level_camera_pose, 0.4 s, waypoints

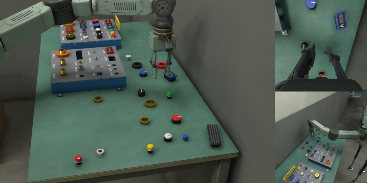R 90 577 1086, -1 100 0, 98 1 21, 35. Base. Camera 664, 0 52 85, 100 -1 0
R522644521499600500598501521035 B500500500

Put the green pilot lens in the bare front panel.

R531651511500600500598500521035
